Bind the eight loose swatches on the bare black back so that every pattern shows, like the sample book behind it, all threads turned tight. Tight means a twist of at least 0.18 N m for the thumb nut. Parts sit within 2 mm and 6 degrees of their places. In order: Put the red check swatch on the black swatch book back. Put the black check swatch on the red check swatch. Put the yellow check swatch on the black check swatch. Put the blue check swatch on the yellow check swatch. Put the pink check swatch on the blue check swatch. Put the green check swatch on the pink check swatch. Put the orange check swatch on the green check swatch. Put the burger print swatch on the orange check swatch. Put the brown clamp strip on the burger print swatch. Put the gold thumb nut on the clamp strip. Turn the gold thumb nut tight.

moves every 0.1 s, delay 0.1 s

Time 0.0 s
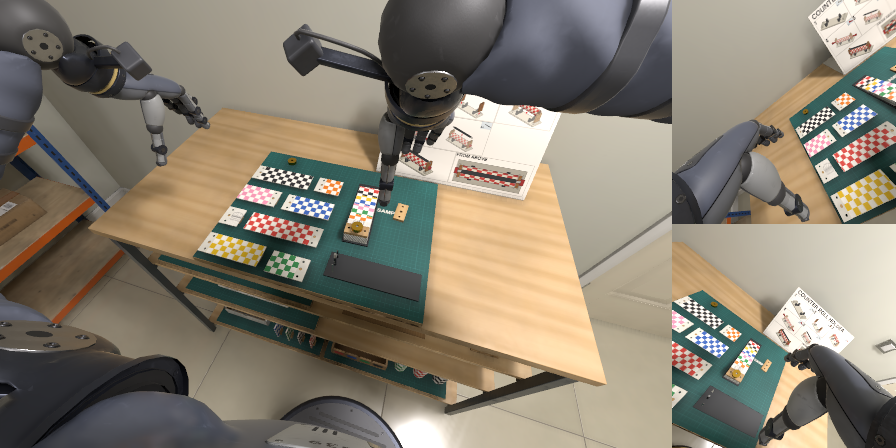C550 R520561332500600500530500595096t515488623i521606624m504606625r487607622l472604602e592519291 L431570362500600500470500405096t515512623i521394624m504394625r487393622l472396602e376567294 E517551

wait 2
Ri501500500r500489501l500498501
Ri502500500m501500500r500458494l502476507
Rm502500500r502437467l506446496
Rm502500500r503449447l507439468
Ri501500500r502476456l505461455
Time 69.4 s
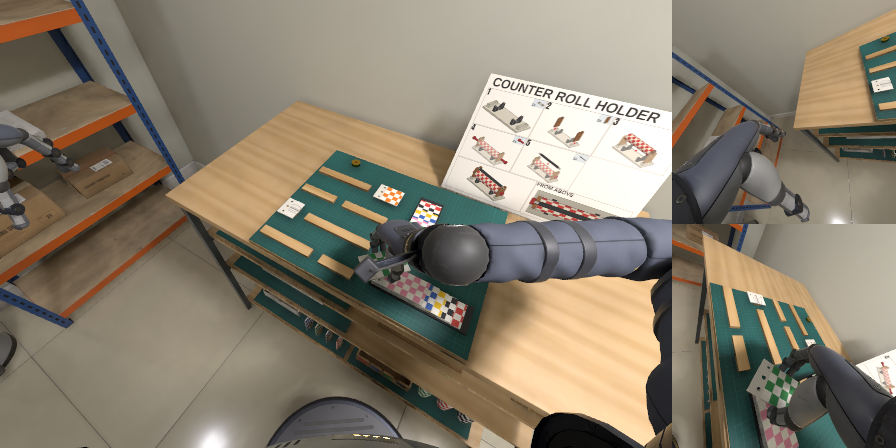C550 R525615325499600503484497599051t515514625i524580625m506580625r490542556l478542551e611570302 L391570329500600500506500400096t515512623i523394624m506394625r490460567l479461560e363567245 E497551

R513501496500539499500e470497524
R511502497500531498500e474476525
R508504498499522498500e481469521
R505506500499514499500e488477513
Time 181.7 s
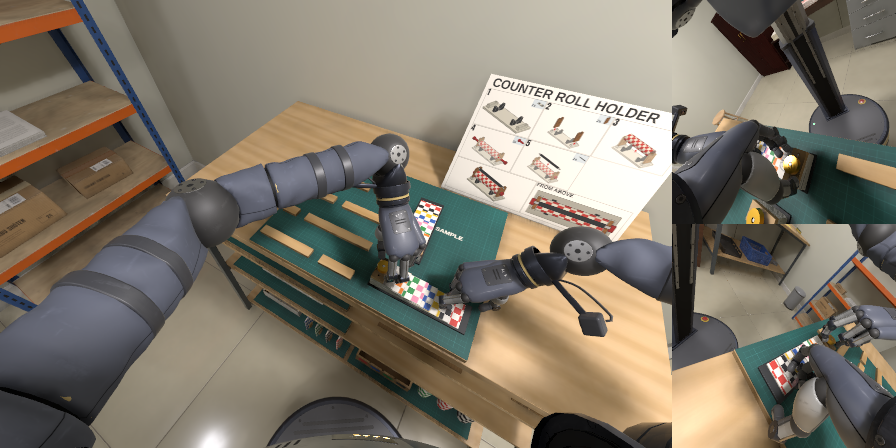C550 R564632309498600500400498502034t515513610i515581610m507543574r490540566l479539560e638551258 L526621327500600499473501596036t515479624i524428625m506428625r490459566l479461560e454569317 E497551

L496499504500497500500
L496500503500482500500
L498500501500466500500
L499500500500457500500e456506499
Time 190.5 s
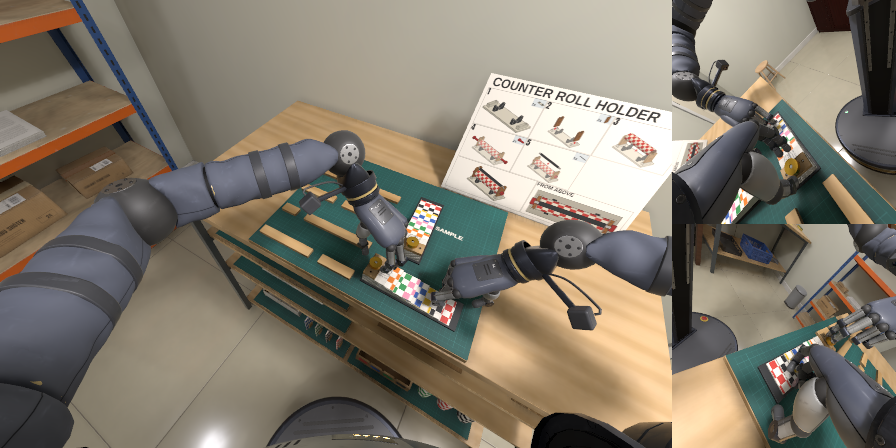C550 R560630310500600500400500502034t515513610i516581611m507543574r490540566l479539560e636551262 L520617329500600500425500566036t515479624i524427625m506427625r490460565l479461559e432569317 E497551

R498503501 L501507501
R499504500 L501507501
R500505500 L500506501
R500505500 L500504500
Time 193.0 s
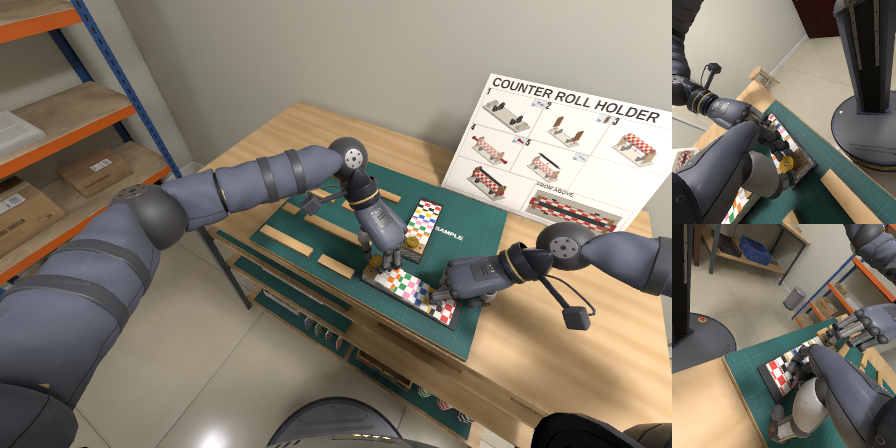C550 R559631311499600500400499502033t515513610i515580610m507543574r490540566l479539560e636551264 L520621330500600500431501572018t516470624i524438626m506436625r491460559l479460554e435571317 E497551

L500500501500508501500t501480493i498512496m499510496l500499498
L500500501500509500500t500477491i498514495m499512495
L499500501500509500500t500474489i497515494m499513494r499499499l500499499
L500500501500508500500t500471488i497517494m500514494l500499499
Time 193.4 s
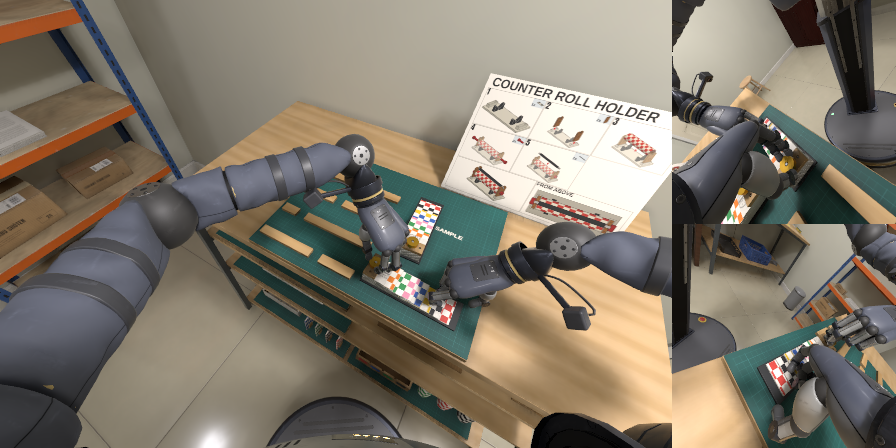C550 R559631311499600500400499502033t515513610i515580610m507543574r490540566l479539560e636551264 L520621330500600500440500580017t517469624i524437626m505436625r491459557l479460552e438571317 E497551

Ri499504504 L500500501500508500500r499499499e507496501
L500500500500508500500t499472488r500498499
Ri499505503 L500500500500508500500t498472488i498518493
L499500501500509500500
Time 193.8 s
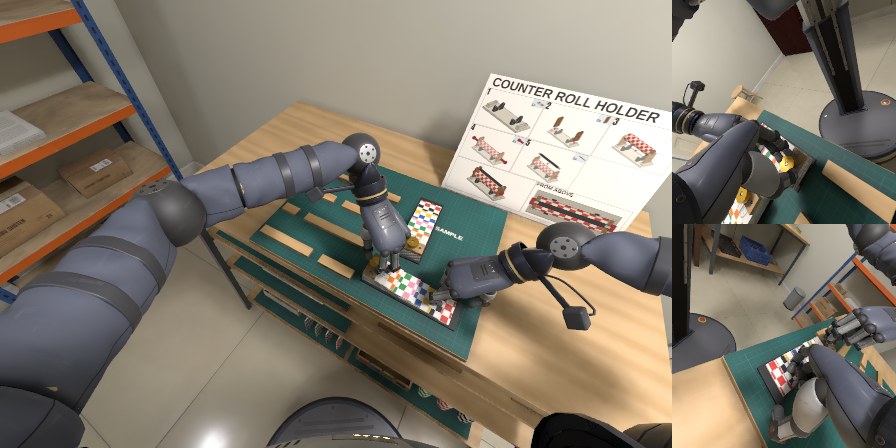C550 R559631311498600500400498502033t515513610i515580611m507543574r490540566l479539560e636551264 L520621330500600500450500586017t519469624i523437626m505437625r490457556l478459551e442570318 E497551

L499500501500508500500
L499500500500505501500t495472488
hold
hold
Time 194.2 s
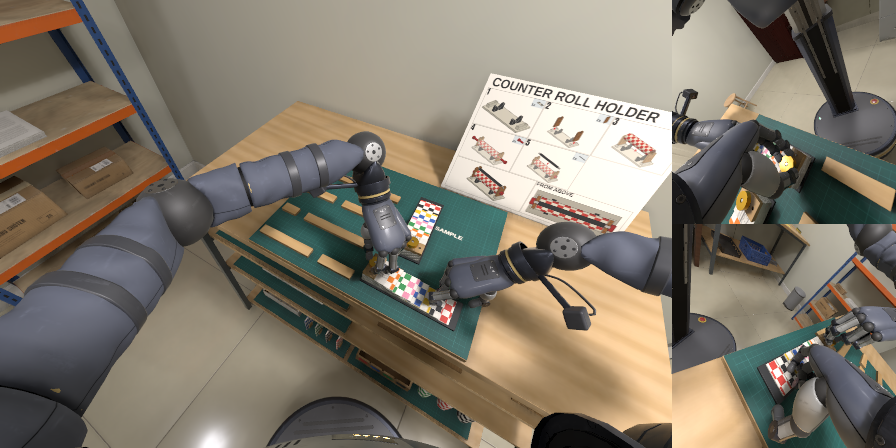C550 R559631311498600500400498502034t515513610i515580611m507543574r490540566l479539560e636551264 L520621330500600500457500590016t519469624i525438625m505437625r490457556l478459551e444570318 E497551

Ri499505503 L500500501500507500500t494473488i496515494
L500500501500512500500
L500500501500509500500
Lt492473488i497516494
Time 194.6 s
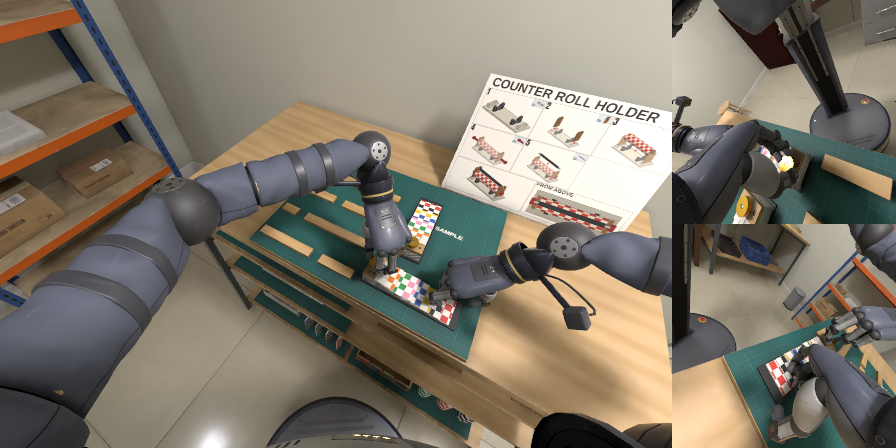C550 R560631311499600500400498502033t515513610i515580611m507543574r490540566l479539560e636551264 L520621330500600500466500594016t519469623i524439625m505436625r490457556l478459551e447569318 E497551

hold
Ri499506502
L502500501500501500500i498513495m501516493
L503500502500506500500
L503500502500510499500
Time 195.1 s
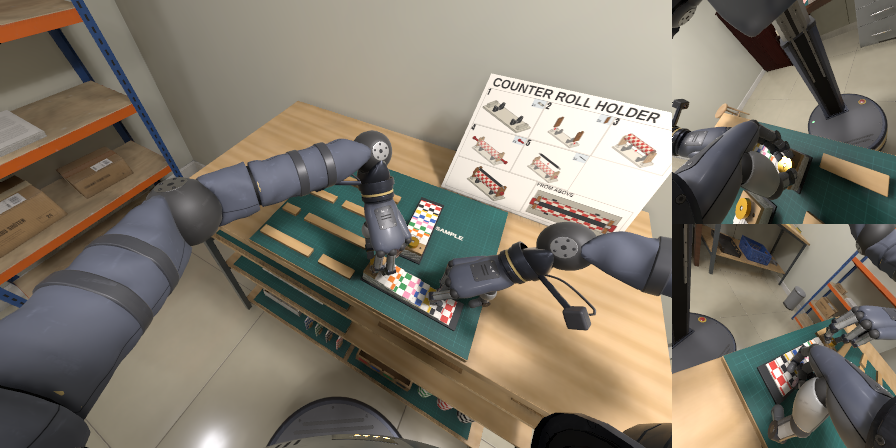C550 R560631311499600500400499502033t515513610i515580610m507543574r490540566l479539560e636551264 L520621330500600500468500595015t517468623i524440624m506436625r490457556l478459551e448569318 E497551

Ri499506503 L503500502500508500500t493473488i497511496m499515493
L502500501500504500500
hold
Ri499506503
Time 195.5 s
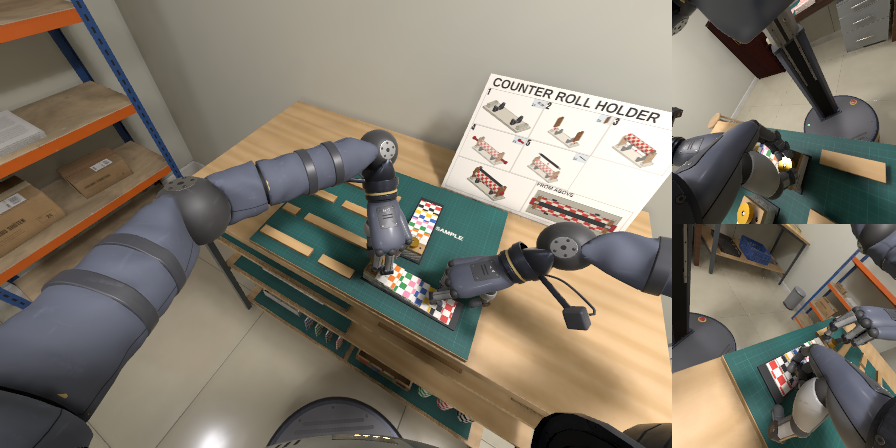C550 R560632311499600500400499502034t515513610i515580610m507543574r490540566l479539560e636551264 L520621330500600500477500597015t518469623i523440624m506436625r490457556l478459551e451569318 E497551

Lt496480493i499509497m500512495
Lt497493498i500503499m500504499
Ri499507503 Lt500501500i500499500m500499500
Lt499502500i500498500m500498500
Lt499503500i500497500m500496500
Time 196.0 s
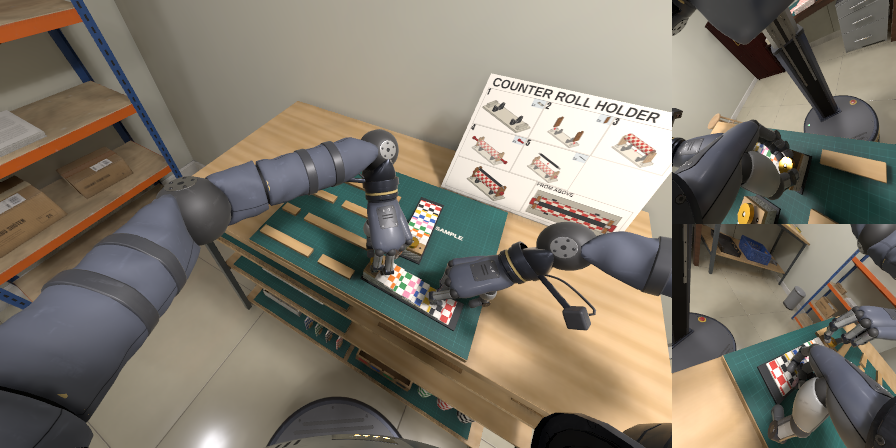C550 R560632311499600500400499502034t515513610i515580610m507543574r490540566l479539560e636551264 L520621330500600500478500597019t520471624i524439625m506435626r490457556l478459551e451569318 E497551

Lt498503500i500496500m500496500
Lt497507500i500490500m500494500r500502504l500500503
Lt496508500i500492500l500501503
Lt497505501r500502507l501502506
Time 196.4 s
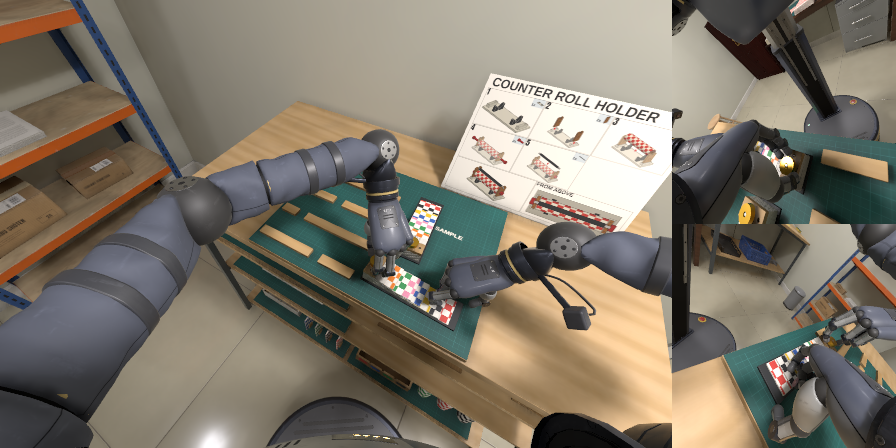C550 R560632311499600500400499502034t515513610i515581610m507543574r490540566l479539560e636551264 L521621330500600500478500598030t517476624i524431625m506429625r490458558l478459552e451569318 E497551

L500500501i500498501r500500504l500501504
Lr500500504l500500503
Lt500499500l500500502
Lr500500502
Lr500500502
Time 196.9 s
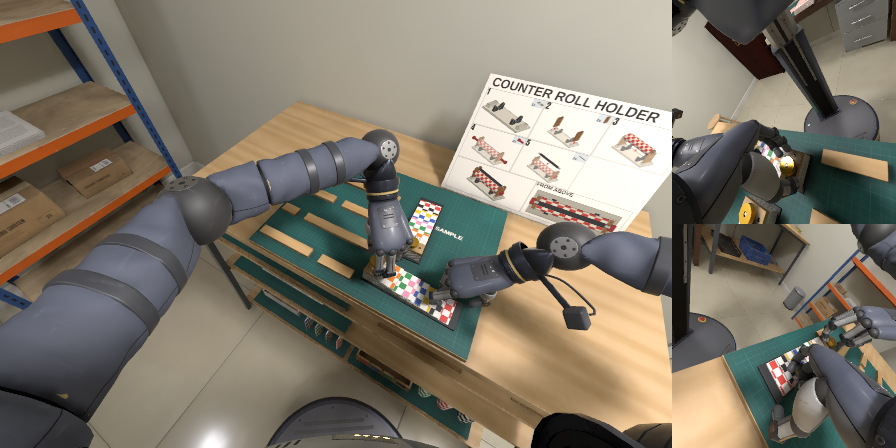C550 R560632311499600500400499502034t515513610i515581610m507543574r490540566l479539560e636551264 L521621330500600500478500598036t515479625i524428626m506428625r490459564l478460558e452569318 E497551

Ll500500501
Lr500501501
hold
hold
Ri499506504 L500501501l501501501
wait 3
Ri499506503 L501499502
L501498503500497500500
L501498503500484500500e484499501
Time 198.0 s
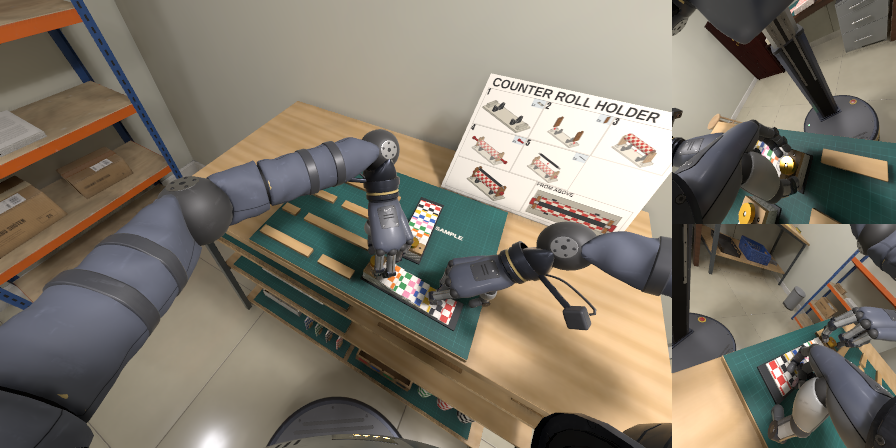C550 R560631311498600500400498502034t515513610i515580611m507543574r490540566l479539560e636551264 L521621331500600500478500598036t515479625i524428626m506428625r490460566l479461560e452569318 E497551

L500500502500469500500
L499500501500461500500
L499501500500463499500e460505497
L499501500500479499500
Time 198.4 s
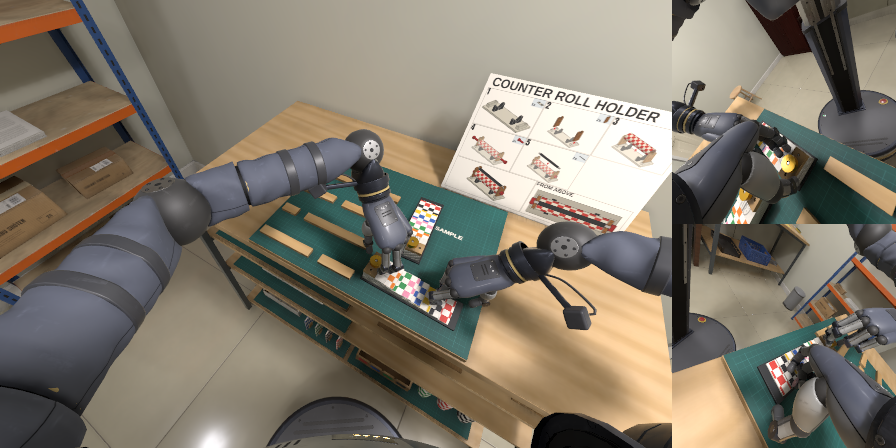C550 R560631311498600500400498502034t515513610i515580611m507543574r490540566l479539560e636551264 L521620331500600500443500582036t515479625i524428626m506428625r490460566l479461560e441570318 E497551

Ri499507502 L500502501499496500500
L501502501499503500500
hold
hold
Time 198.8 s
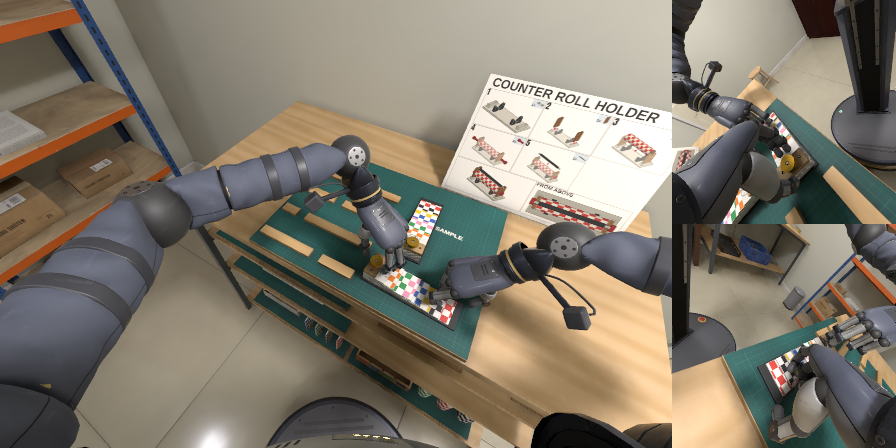C550 R560632311499600500400499502034t515513610i515581610m507543574r490540566l479539560e636551264 L521621331500600500431500572036t515479625i524428626m506428625r490460566l479461560e436570317 E497551

Lt500495500i500505500m500505500
Lt500494500i500506500
Li500506500m500505500
Lt500495500i500506500m500506500
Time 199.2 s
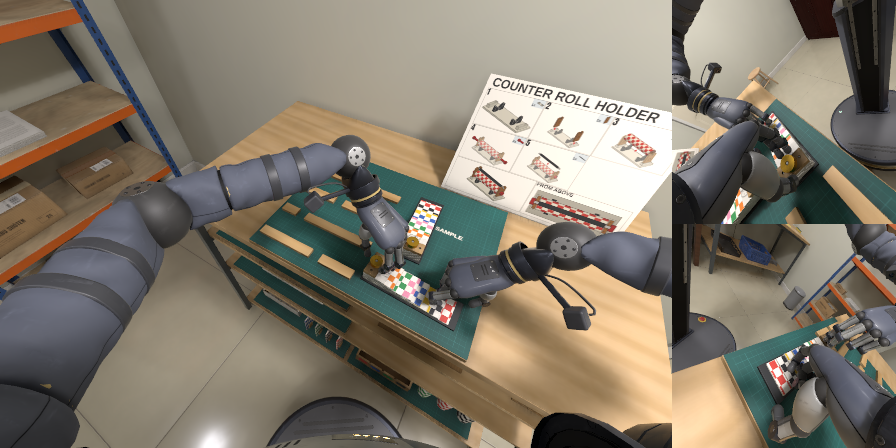C550 R560632311499600500400499502034t515513610i515581610m507543574r490540566l479539560e636551264 L521621331500600500431500572029t515475625i524431626m506431626r490460566l479461560e437571317 E497551

Lt500495500i500507500m500505500
Lt500495500i500501500m500506500
Lt500494498i499505498m500503498
Ri499505503 Lt501482494i498511496m500508496r500500498l500499498
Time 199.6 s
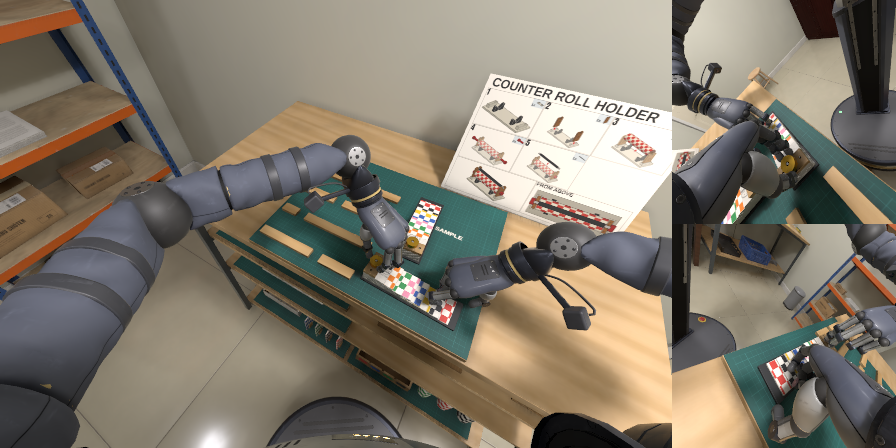C550 R560632311499600500400499502034t515513610i515581610m507543574r490540566l479539560e636551264 L521621331500600500431501572021t515472625i524435626m506436626r490460566l479461560e436571317 E497551

Lt502476491i498515495m500511494r500500497l501500497
Ll501500497
Lm499512496r500500497l501500497
L500500501r500500497
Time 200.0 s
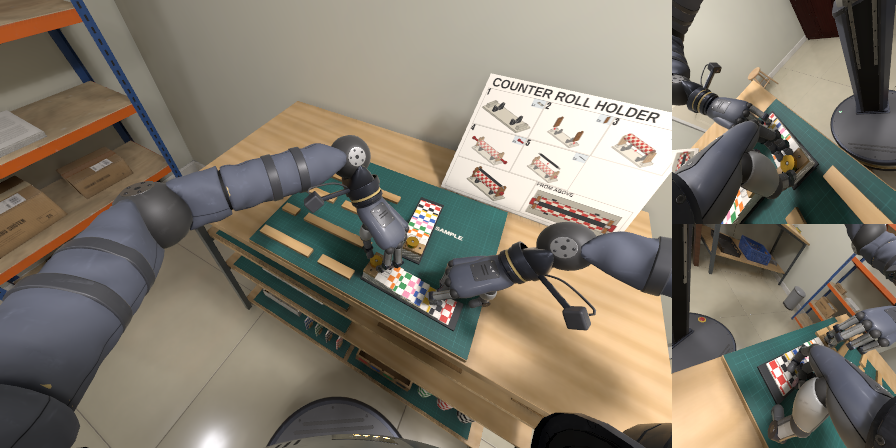C550 R560632311499600500400499502034t515513610i515581610m507543574r490540566l479539560e636551264 L521621331500600500431500572018t515469624i525436626m507437625r490460563l479461557e436571317 E497551

Lt503478492r500500497l500500498
Lm500511495r500500497l500500498
hold
Lr500499497l500499498
hold
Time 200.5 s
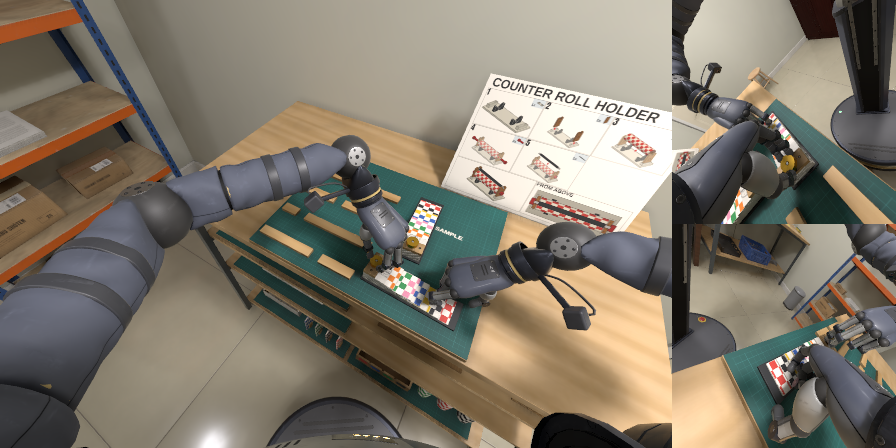C550 R560632311499600500400499502034t515513610i515581610m507543574r490540566l479539560e636551264 L521621331500600500431501572018t515470624i525436626m506437625r491460559l479460553e437571317 E497551

hold
L500500501500505500500r499499499l500499499
L500500501500509500500
L500500501500507500500
Lr500499499l500499499
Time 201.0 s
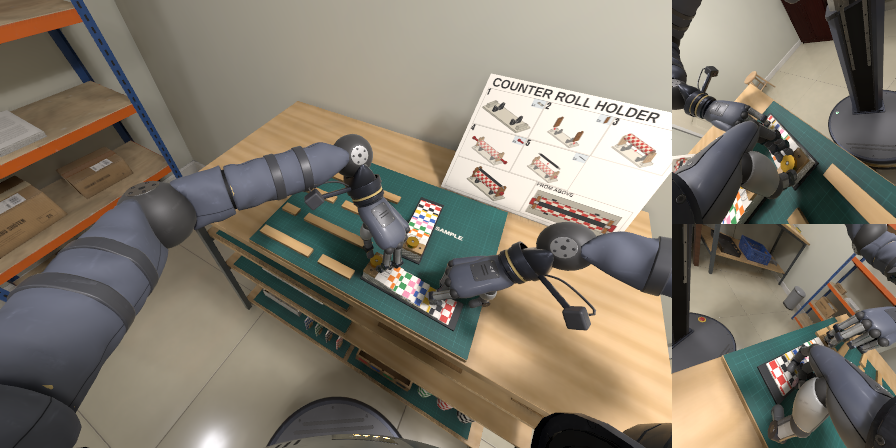C550 R560632311499600500400499502034t515513610i515581610m507543574r490540566l479539560e636551264 L521621331500600500436501577018t516469624i525436626m506437625r490459557l479459552e438571317 E497551

hold
hold
L500500501500504500500t501476491i497515495m500511495r500499499
L500500501500507500500t501478492
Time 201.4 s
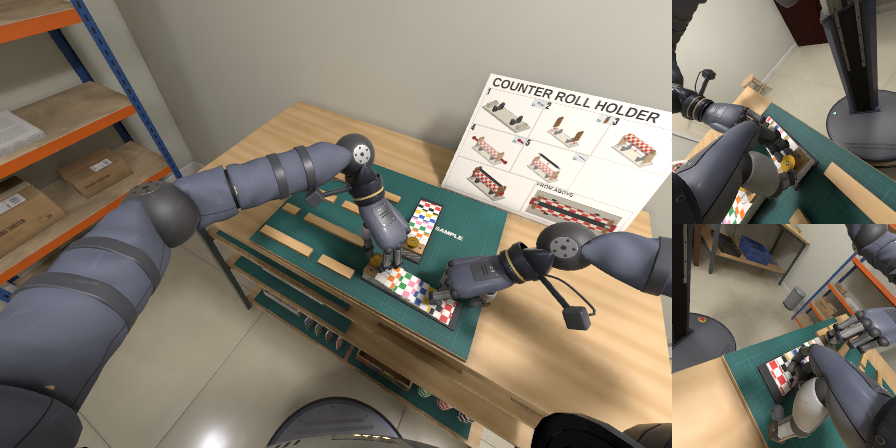C550 R560632311499600500400499502034t515513610i515581610m507543574r490540566l479539560e636551264 L521621331500600500438501578018t517469624i525436626m506437625r490458556l478458551e439570318 E497551

L500500501500506500500t501475490i497516495m500512495
Lt501471488i497518494m499513494
L499500500t501468486i496520493m499514493
hold
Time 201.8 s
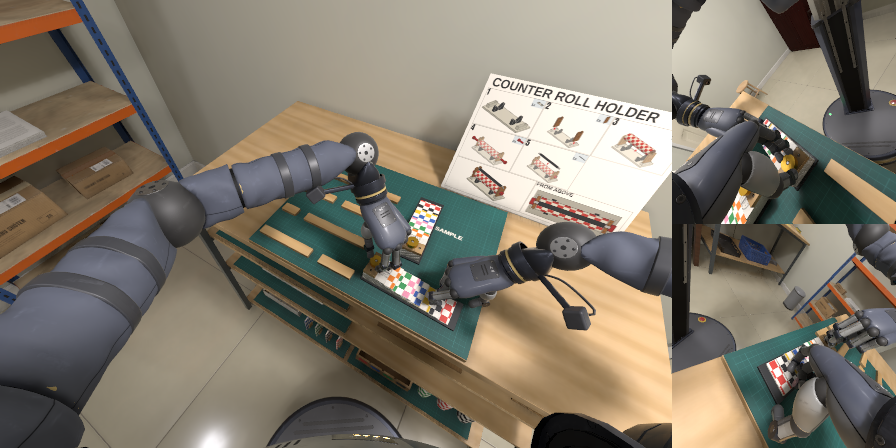C550 R560632311499600500400499502034t515513610i515581610m507543574r490540566l479539560e636551264 L521621331501600500443501582017t518469624i525436626m506438625r490457556l478458551e441570318 E497551

Lt500469487
L500500501500504500500t500472488i498518493m500513494
L500500501500507500500t499478492i498515495m500509496
Lt499477491i498516495m500510496
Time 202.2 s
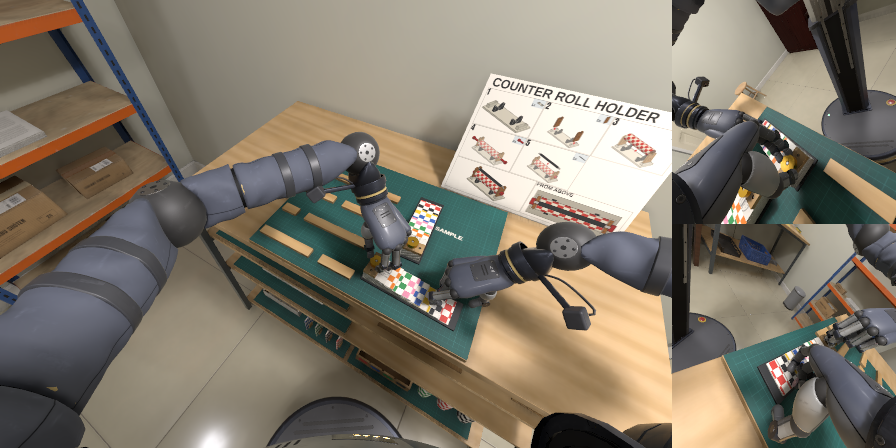C550 R560632311499600500400499502034t515513610i515581610m507543574r490540566l479539560e636551264 L521621331501600500446501584017t518469624i524436626m506438625r490457556l478458551e442570318 E497551

L499500501500502500500t498473489i497517494m500511495
Lt499470487i497519493m500513494
Lt499469487i497520493m500514494
Lt499467485i497521492m500515493
Li497522492
Ri499504504 Lt499466484
hold
L500500501500501500500
Ri499505503 L500500501500506501500
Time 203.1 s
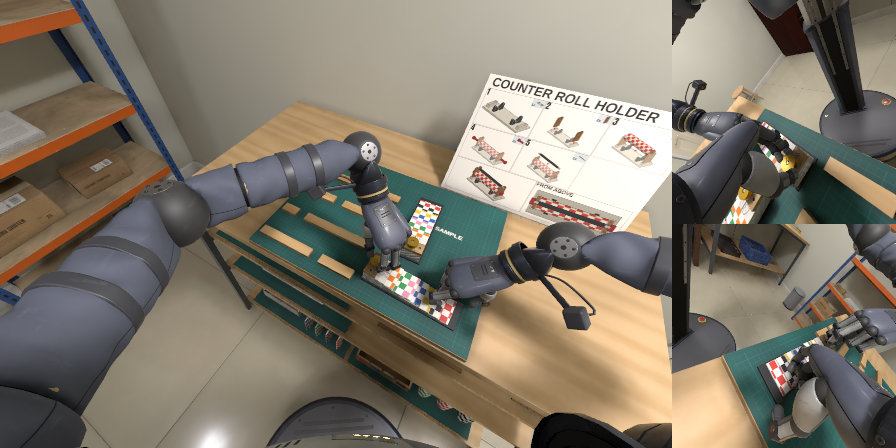C550 R559631311498600500400498502034t515513610i515580611m507543574r490540566l479539560e636551264 L521621331501600500449501586017t518469624i524436626m506438625r490457556l478458551e443570318 E497551

L500500500500509501500
L499500500500507500500t497466484i497522491
Ri499505502 L499500501
hold
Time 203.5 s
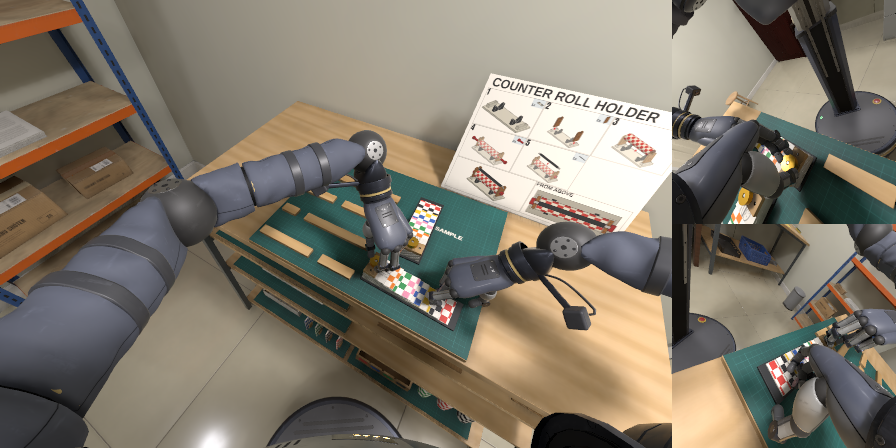C550 R559631311498600500400498502034t515513610i515580611m507543574r490540566l479539560e636551264 L521621331500600500456500590017t519469624i524436626m506438625r490457556l478458551e445570318 E497551

hold
Lt497482494i497511497m500508497
Lt500499500i499500500m500501500
Lt500501500i500498500m500499500
Lt499503500i500498500m500497500
Lt499503499i500497499m500496499
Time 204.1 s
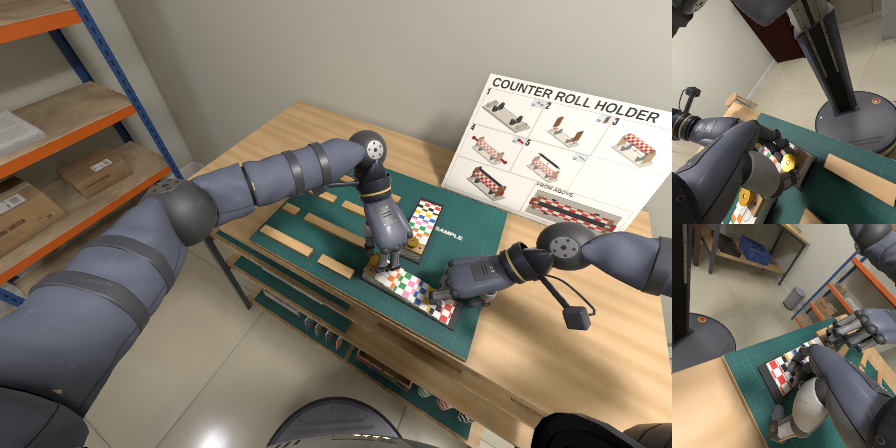C550 R559632311498600500400498502034t515513610i515581611m507543574r490540566l479539560e636551264 L521621331500600500456500590020t520471624i526434626m506437625r490457556l478458551e446570318 E497551

Lt498508500i500493500m500492500r500501502l500501501
Lt497507500i499494499m500491500r500502506l501503503
Lr500501504l500501504
Lt498502500i499500500m500498500r500501503l500501503
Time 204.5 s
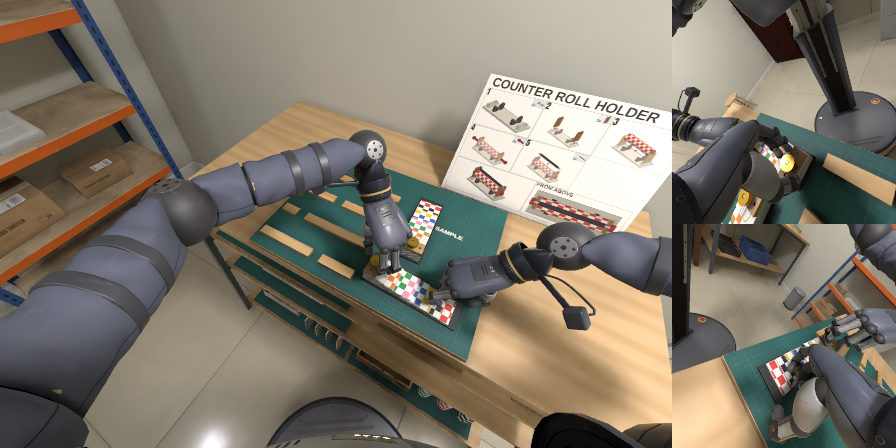C550 R560632311499600500400499502034t515513610i515580610m507543574r490540566l479539560e636551264 L521621331500600500457500590035t517478624i525427625m506428625r490459559l478460553e446570318 E497551

Lr500501505l500499504
Lt499500500i499501500l501501504
Lr500500504l501501504
hold
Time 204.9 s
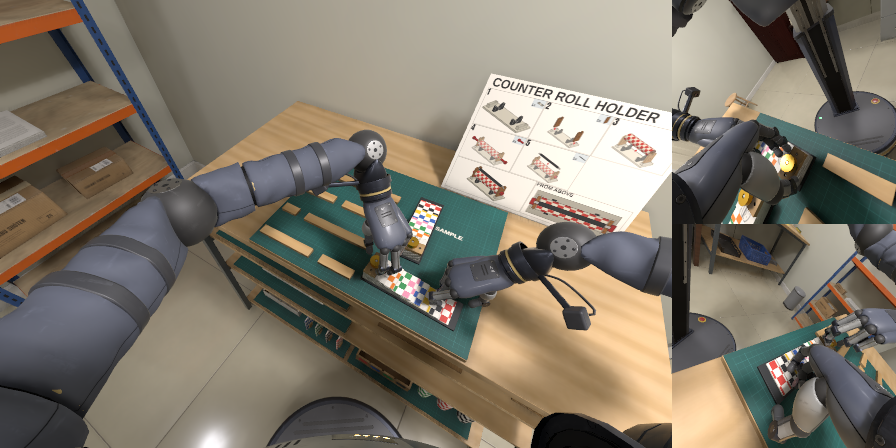C550 R560632311499600500400499502034t515513610i515580610m507543574r490540566l479539560e636551264 L521621331500600500457500590036t516479624i524428625m506427625r490460564l479461558e446570318 E497551

Lr500500501
hold
R501501500 L500499500
R501493500 L500495500
R500479499i500504501 L499489500i500499500
R499460499i501499499 L498482499e497488503
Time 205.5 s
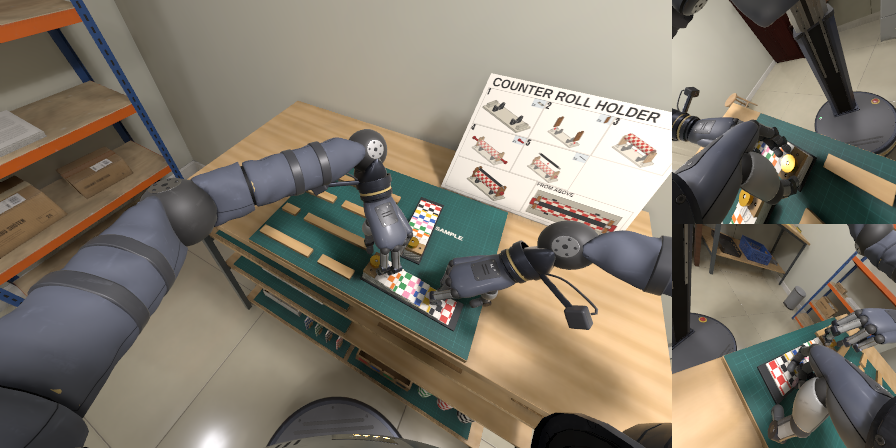C550 R560630310499600500400499502035t515513610i514584613m507543574r490540566l479539560e636551263 L521620331500600500457500590036t515479624i524428625m506427625r490460566l479461559e446569318 E497551

R498452494t500498503i501499501 L495477496t500502500i500498500m500498500
R496455488i500498502 L489475494i500498500
R494463481t500495508i500502507 L481476490t500505500i500495500m500495500
R493470476 L475476487
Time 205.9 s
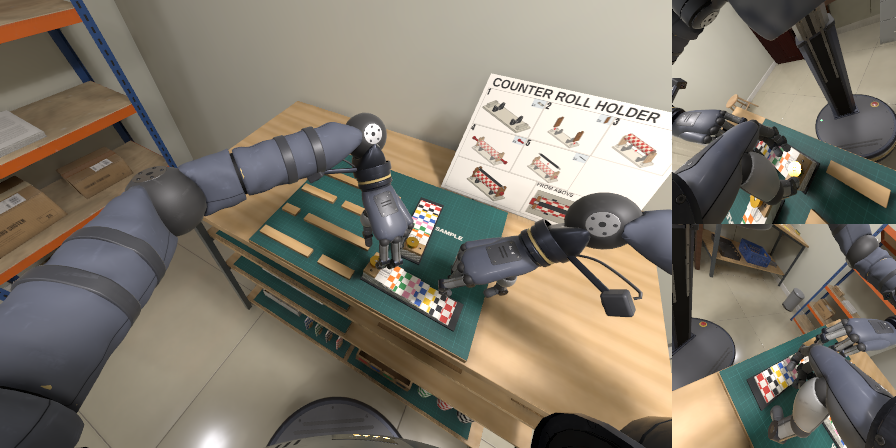C550 R559613308500600500400500502037t515512612i515584614m507543574r490540566l479539560e638550256 L519611330500600500457500590039t515480624i524426625m506426625r490460566l479461559e442565319 E497551

R492475473t500496506i500505508 L472476485t500507500i500494500m500494500
R492477473t500497506 L473477485500500500500e471489498
R494482480t500497505i500503505 L478482487t500504500i500496500m500496500
R498491490t500498504 L485487491t500502500
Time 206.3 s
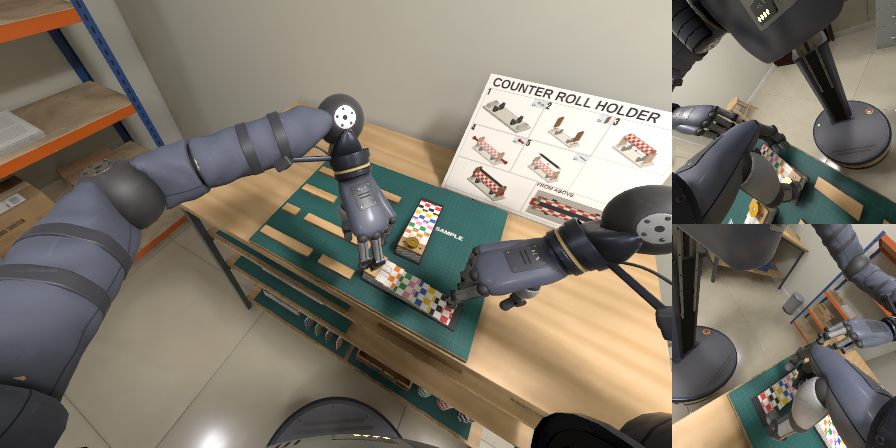C550 R556601297500600501400500502045t515506620i515589623m507543574r490540566l479539560e639551247 L508601324500600500457500590052t515486624i524420625m506420625r490460566l479461559e429561318 E497551

R500498498t500498502 L492493496
L497497499
L499500500
hold
